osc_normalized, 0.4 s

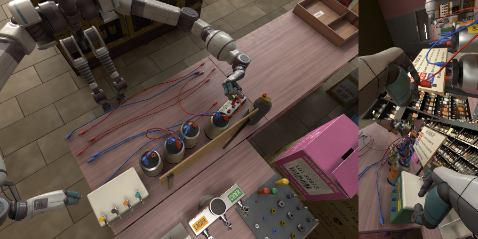R 909 -415 263, 10 22 -97, 40 88 24, 10, tips 24 36 133, 26 80 135, 8 54 93. L 945 456 287, 90 -40 -19, 24 80 -55, 0, tips 16 -48 133, 28 -64 136, 9 -54 87. Base. Camera 1171 -105 1184, -31 27 -91, 58 82 4

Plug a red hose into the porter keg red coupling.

[0.000, 0.000, 0.000, 0.000, 0.000, 0.000, 0.82, 0.000, 0.000, 0.000, 0.000, 0.000, 0.000, 0.000, 0.000, 0.000, -0.056, 0.084, -0.076, 0.000, 0.000, 0.000, 1.00, 0.000, 0.000, 0.000, 0.000, 0.000, 0.000, 0.000, 0.001, -0.006, 0.000, 0.000, 0.000]
